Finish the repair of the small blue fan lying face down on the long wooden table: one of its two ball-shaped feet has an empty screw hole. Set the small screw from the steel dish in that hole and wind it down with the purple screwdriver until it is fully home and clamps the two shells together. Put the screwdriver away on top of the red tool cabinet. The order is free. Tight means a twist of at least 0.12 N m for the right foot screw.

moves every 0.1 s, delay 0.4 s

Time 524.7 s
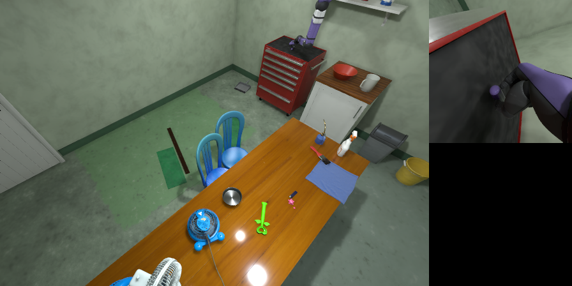C549 R764813932540586530439500580002t510530621i517561622m507533570r492529564l483531557e759749815

R500504500
R500504500
R500505500
R499505500
R499505500
R500506499
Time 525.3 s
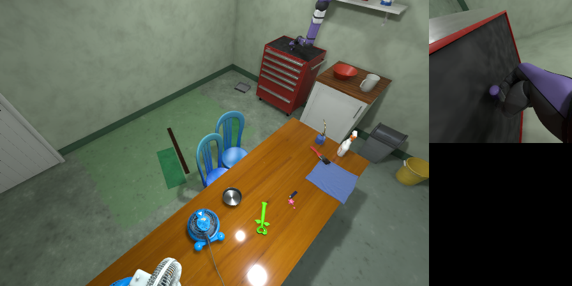C549 R764814932540587530440500580002t510530621i517561622m507533570r492529564l483531557e759749815

R500506499
R500499500
hold
Rt507518494
hold
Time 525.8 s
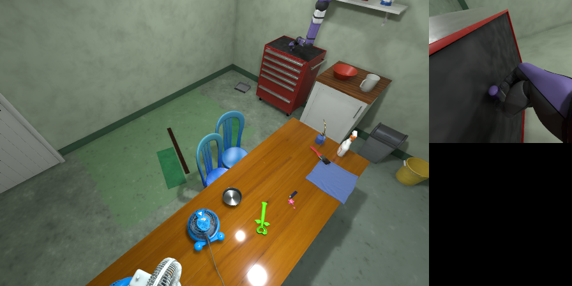C549 R764816932540586531439500580002t509530620i517561622m507533570r492529564l483531557e759749816

hold
hold
Rt504511497i500489497r500500499
R501499499t501502500i500498500r500500499l501500500
R501494499t500499500i500501500r499500500l499500500
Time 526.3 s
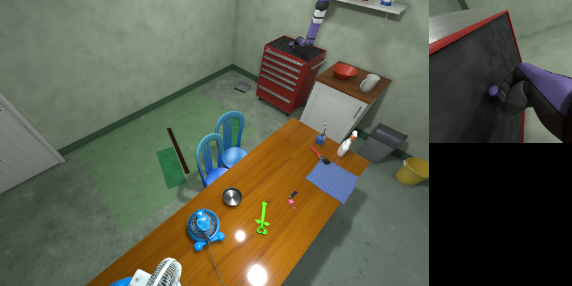C549 R764816932540587530439500580002t509530620i517562622m507533570r492529564l483531557e759749816

R500488500t500498500i501502500r499500500l500500501
R499478501t500497499i501503500r499500500l500500501
R498471499t500503500i500497500r501500500l501500500
R495465494t501496500i500504500m500500504r500500503l501500502
R491462490t503487501i499515500m500501510r500501505l501499506
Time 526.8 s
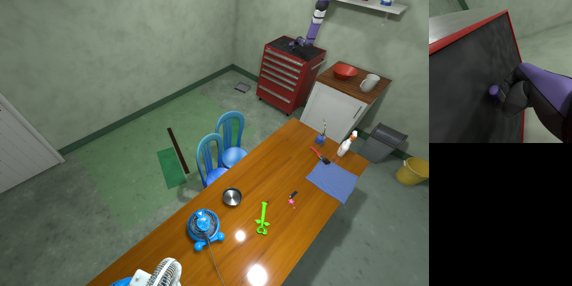C549 R764815932540587530439500580004t509529621i517563623m507533570r492529564l483531556e759749815

R487461487t504482501i498520500m500501511r499501506l500500509
R486464486t504486501m499502510l500501509
R487471488i499508499m499503507r500501503l500502507
R491479491m500502505r500501503
R493484493r500501503l500501503
